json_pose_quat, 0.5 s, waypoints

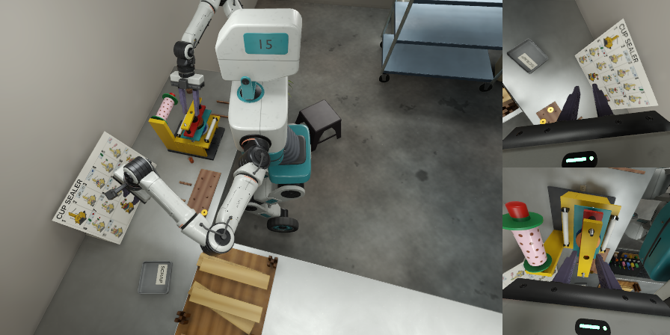R 353 -49 246, 9 41 -91, -98 21 0, 46. L 484 380 308, 50 0 -86, 75 -50 43, 31. Base. Camera -50 710 1209, 11 -45 -89, -99 -6 -9
{"right": {"position": [0.353, -0.049, 0.246], "rotation": [0.168, -0.615, 0.758, 0.135], "gripper": 0.046}, "left": {"position": [0.484, 0.380, 0.308], "rotation": [0.129, 0.837, 0.482, 0.227], "gripper": 0.031}, "base": [0.000, 0.000, 0.000]}

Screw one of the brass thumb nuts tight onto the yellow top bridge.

{"right": {"position": [0.361, -0.069, 0.283], "rotation": [0.166, -0.634, 0.747, 0.112]}, "left": {"position": [0.468, 0.378, 0.280], "rotation": [0.118, 0.787, 0.570, 0.205], "gripper": 0.034}}
